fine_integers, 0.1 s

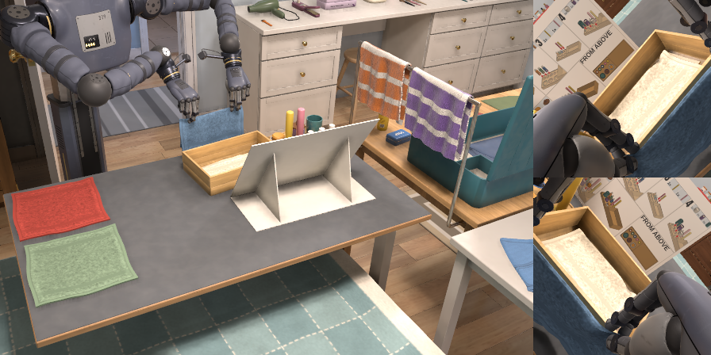R 398 148 158, 7 -2 -100, 99 11 7, 0, tips 15 36 125, 25 50 126, 6 51 126, -10 43 56, -22 42 50. L 432 317 157, 7 -1 -100, -87 49 -6, 0, tips 15 -37 125, 25 -49 125, 5 -50 126, -10 -43 56, -22 -42 51. Base. Camera 1757 -912 1004, -58 62 -53, 71 70 3
39768,14848,15763,20516,22951,507,2,1500,3571,12497,2466,5033,12571,575,5114,12556,-986,4293,5568,-2173,4162,5048,43172,31698,15737,-15537,26704,-702,0,1525,-3683,12478,2494,-4928,12543,495,-5049,12568,-990,-4331,5565,-2179,-4179,5071,0,0,0

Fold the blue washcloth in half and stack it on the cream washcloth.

39758,14814,15765,20504,22957,499,0,1936,7050,10894,1865,3331,11835,478,3563,11643,-999,4290,5576,-2123,4140,5063,43180,31726,15749,-15530,26704,-697,0,1913,-6973,10926,1840,-3312,11764,497,-3475,11630,-1001,-4357,5546,-2115,-4099,5137,0,0,1
